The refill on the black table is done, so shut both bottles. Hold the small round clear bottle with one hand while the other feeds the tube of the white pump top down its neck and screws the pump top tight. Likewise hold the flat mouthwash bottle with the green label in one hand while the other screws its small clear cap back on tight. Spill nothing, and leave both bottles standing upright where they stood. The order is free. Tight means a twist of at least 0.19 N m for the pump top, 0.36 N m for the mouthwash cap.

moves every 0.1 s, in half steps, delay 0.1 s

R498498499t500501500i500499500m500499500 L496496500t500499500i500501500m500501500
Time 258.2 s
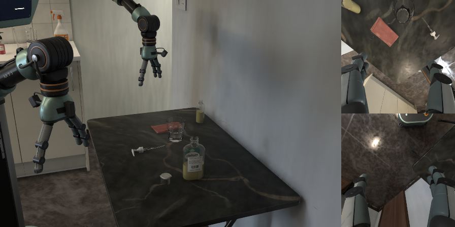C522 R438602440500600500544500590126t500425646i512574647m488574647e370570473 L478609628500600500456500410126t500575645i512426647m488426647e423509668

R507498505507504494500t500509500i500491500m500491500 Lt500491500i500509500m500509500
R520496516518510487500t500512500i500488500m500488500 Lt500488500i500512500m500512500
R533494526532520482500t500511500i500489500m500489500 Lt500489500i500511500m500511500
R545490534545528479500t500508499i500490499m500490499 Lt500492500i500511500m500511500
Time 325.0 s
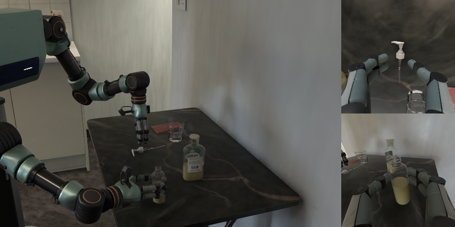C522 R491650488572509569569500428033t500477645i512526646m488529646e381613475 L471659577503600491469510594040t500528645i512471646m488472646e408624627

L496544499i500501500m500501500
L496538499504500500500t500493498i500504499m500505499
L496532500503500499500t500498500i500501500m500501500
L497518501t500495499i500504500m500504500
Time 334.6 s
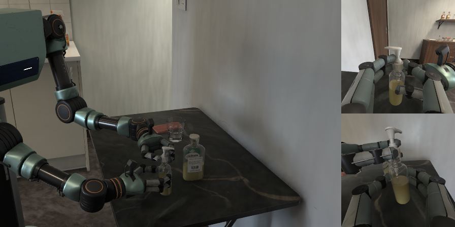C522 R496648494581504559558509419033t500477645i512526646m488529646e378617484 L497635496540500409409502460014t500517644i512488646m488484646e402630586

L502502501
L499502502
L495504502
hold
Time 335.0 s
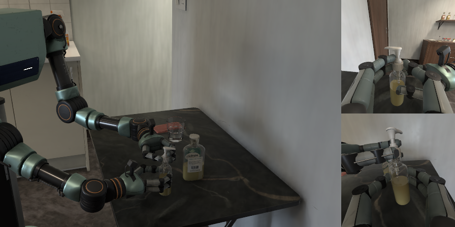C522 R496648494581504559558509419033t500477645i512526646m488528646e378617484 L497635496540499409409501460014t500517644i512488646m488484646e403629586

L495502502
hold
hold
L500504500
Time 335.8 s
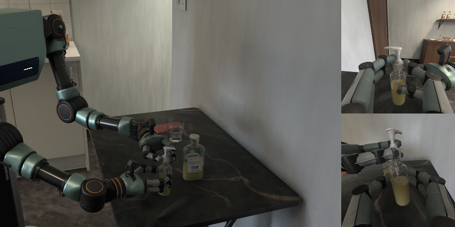C522 R496648494581504559558509419033t500477645i512526646m488529646e378617484 L498635497540500409409503460014t500517644i512488646m488484646e403629586

L490504505t500483493
L487504499
L490504494
L495504492
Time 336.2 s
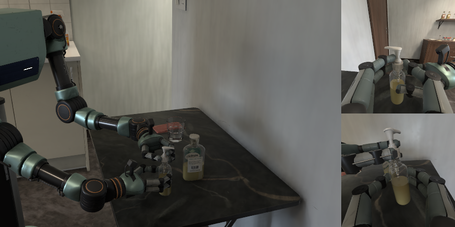C522 R496648495581504559559509419033t500477645i512526646m488529646e378617484 L497635497541500409409503459014t500517644i512487646m488483646e402630586

L500504494
L503504497
L504506501
L499506504
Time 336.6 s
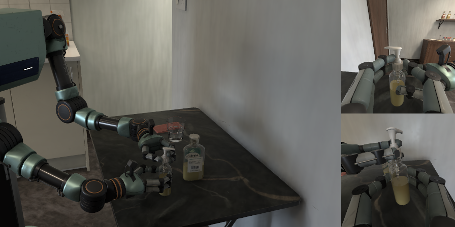C522 R496648494581504559558509419033t500477645i512526646m488528646e378617484 L497635496541500409409503459014t500517644i512487646m488484646e402629585

L494506504
hold
L495506502
hold
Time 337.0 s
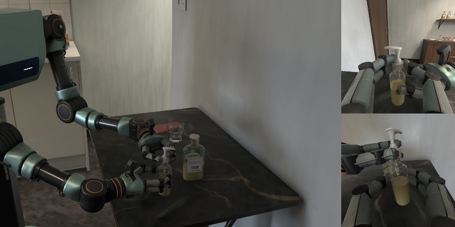C522 R496648494581504559558509419033t500477645i512526647m488529646e378617484 L497635496541500409409503459014t500517644i512487646m488483646e403629586

hold
L497502501
L498500499
L498500499
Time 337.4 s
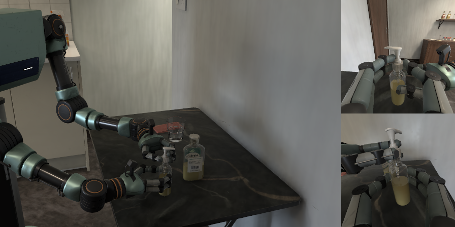C522 R496648494581504559558509419033t500477645i512526647m488529646e378617484 L497635496541500409409503459014t500517644i512487646m488484646e402629586

L499502497
hold
L498502499
hold
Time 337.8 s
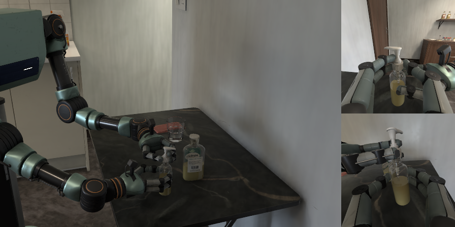C522 R496648494581504559558509419033t500477645i512526647m488529646e378617484 L498635496540500409409502460014t500517644i512487646m488484646e403629585

hold
hold
L498504499500500500500
hold
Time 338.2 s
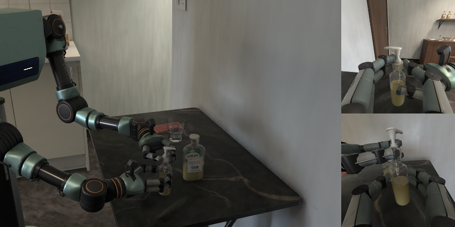C522 R496648494581504559558509419033t500477645i512526647m488529646e378617484 L498635496540500409409502460014t500517644i512487646m488484646e403629585

L499506497
L498508499
L498510499
R497496501500500500500 L497496501
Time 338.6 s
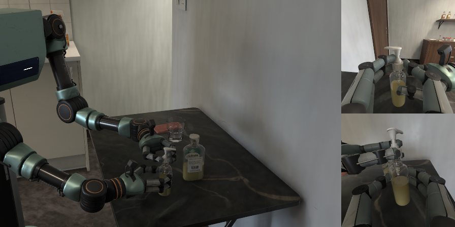C522 R496648494581505559558509419033t500477645i512526647m488529646e378617484 L498636496541499409409503459014t500517644i512487646m488484646e403629585

hold
hold
L498500499
hold
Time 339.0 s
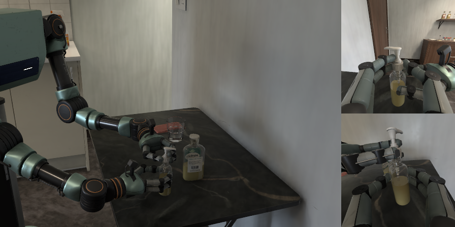C522 R496648494581505559558510419033t500477645i512526647m488529646e378617484 L498635496541500409409502459014t500517644i512487646m488484646e403629585

hold
L498496499
L498492499
L499492497
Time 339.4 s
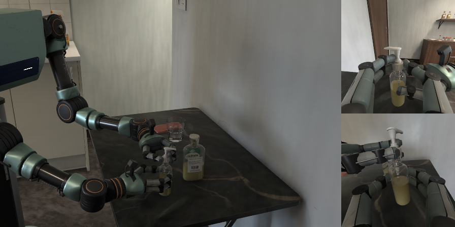C522 R496648494581505559558510419033t500477645i512526647m488529646e378617484 L498635496541500409409502459014t500517644i512487646m488484646e403629585

L501494498
hold
hold
hold
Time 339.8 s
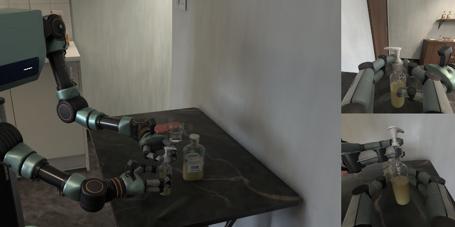C522 R496648494581505559558509419033t500477645i512526647m488529646e378617484 L498635495540500409409502460014t500517644i512487646m488484646e403629585

L498498499
L498500499
L498502499
L497502501
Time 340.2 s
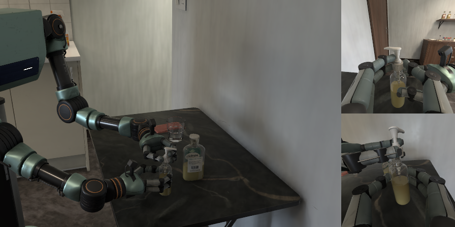C522 R496648494581505559558509419033t500477645i512526647m488529646e378617484 L498635495540500409409502460014t500517644i512487646m488484646e403629585

L497504501
L497506501
L497506501
R497496501 L497498501
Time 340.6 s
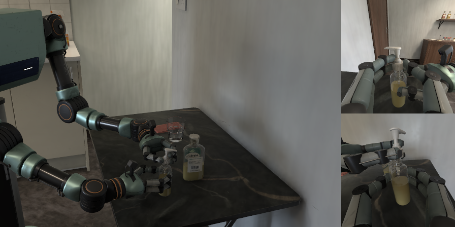C522 R496649494581505559558510419033t500477645i512526647m488529646e378617484 L498636495540500409409502460014t500517644i512487646m488484646e404629585

R497496501
hold
hold
hold
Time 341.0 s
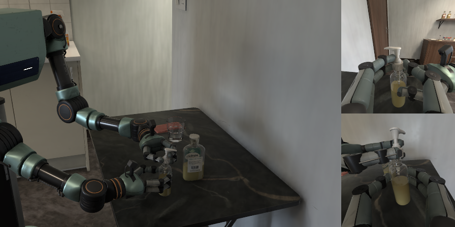C522 R496649494581505559558509419033t500477645i512526647m488529646e378617484 L498636495540500409409502460014t500517644i512487646m488484646e403629585

hold
Lt500486494i500510496m500514494
Lt500493498i500505499m500507498
Lt500501500i500499500m500499500
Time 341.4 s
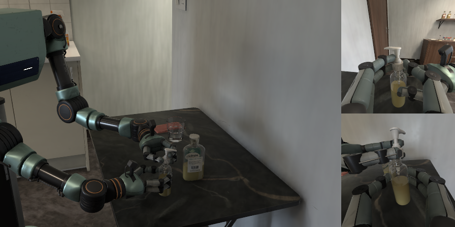C522 R496649494581505559558509419033t500477645i512526647m488529646e378617484 L498636495540500409409502460014t500517644i512487646m488484646e403629585

Lt500502500i500498500m500498500
Lt500503500i500497500m500497500
Lt500503500i500496500m500497500
Lt500510500i500487500m500491500
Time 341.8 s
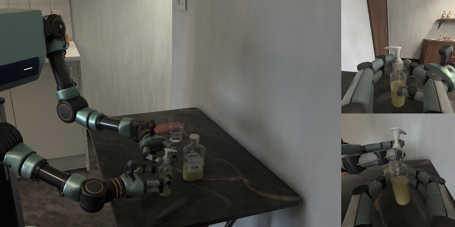C522 R496648494581505559558509419033t500477645i512526647m488529646e378617484 L498636495540500409409502460020t500520645i512484646m488481646e403629585

Lt500511500i500486500m500489500
hold
hold
hold
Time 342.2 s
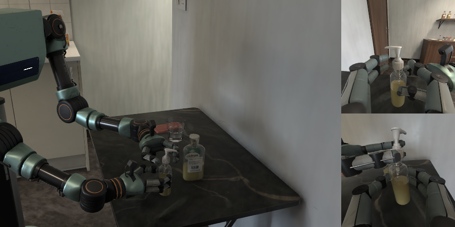C522 R496648494581505559558509419033t500477645i512526647m488529646e378617484 L498636495540500409409502460043t500531645i512471646m488471646e403629585

L491494518501500503500i500499500
L480492542506500507500
L477486543515498512500
L484478526523498517500
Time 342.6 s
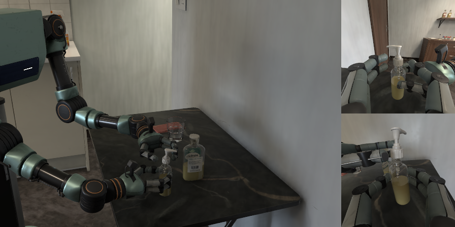C522 R496648494581505559558509419033t500477645i512526647m488529646e378617484 L495635501541507409409500459045t500531645i512470646m488470646e400631590

L492472510531496520500
L497468503536494524500
L497464501542492529500
L500462500545490534500
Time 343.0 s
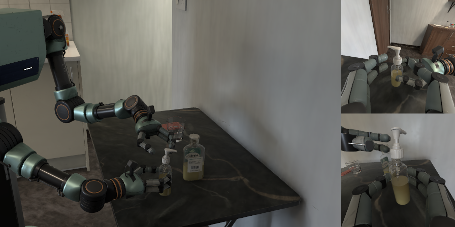C522 R496649494581505559558510419033t500477645i512526647m488529646e378617484 L494630503541530414410496456045t500531645i512469646m488470646e400630588

L500460500545482545500
L501462498545474556500
L501466498543468561500
L501474496540462564500
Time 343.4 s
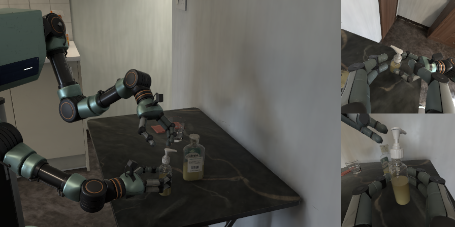C522 R496648494581505559558509419033t500477645i512526647m488529646e378617484 L495624503534568435421483441045t500531645i512469646m488470646e410624573

L500480494537454561500
L501486492534448556500
L502490490533442549500
L505494487532438544500
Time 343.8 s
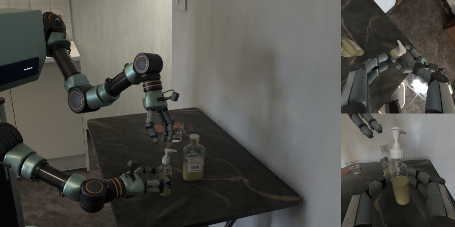C522 R496649494581505559558509419033t500477645i512526647m488529646e378617484 L495621502517592464456474414045t500531645i512469646m488470646e423609558

L505496482532434540500
L507498481530430533500
L507496481526430523500
L507496481518434515500
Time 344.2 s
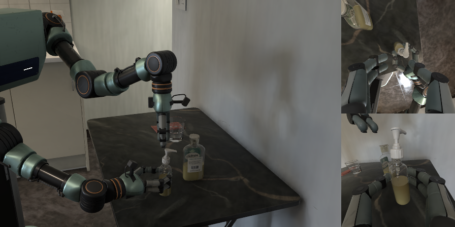C522 R496649494581505559558510419033t500477645i512526647m488529646e378617484 L497621499501600491508491401045t500531645i512469646m488470646e434592550

L504498484510444508500
L502500488505452504500
L502516490502464501500
L500532494500476500500
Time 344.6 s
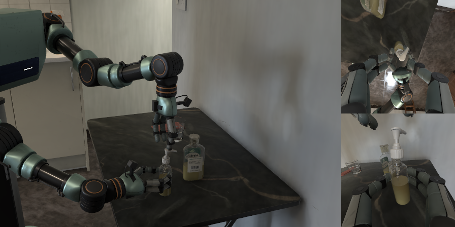C522 R496649494581505559558509419033t500477645i512526647m488529646e378618484 L498621496498600498545499411045t500531645i512469646m488470646e439580547

L497546497
L496548499
L497544501500500500500
L497534501
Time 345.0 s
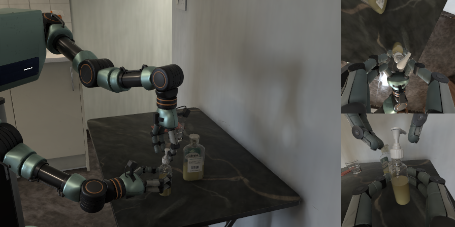C522 R496649494581505559558510419033t500477645i512526647m488529646e378617484 L498631495497600498551499414045t500531645i512469646m488470646e438581547

L497522503
hold
hold
hold
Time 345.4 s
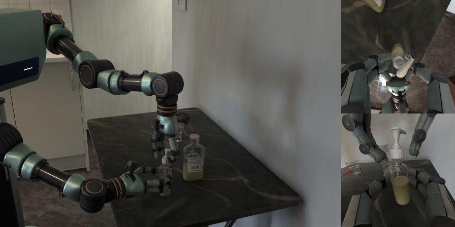C522 R496649494581505559558509419033t500477645i512526647m488529646e378617484 L498635495497600498551499414045t500531645i512469646m488470646e438582547

hold
hold
hold
L495498502
hold
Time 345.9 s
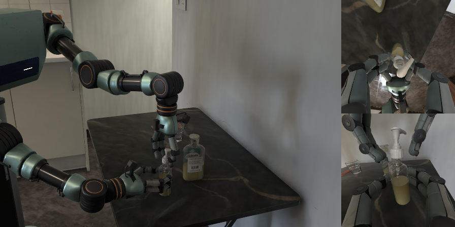C522 R496649494581505559558509419033t500477645i512526647m488529646e378617484 L498635495497600498551499414045t500531645i512469646m488470646e438582547

hold
L497496503
hold
L497496503
L497494503
L497492501
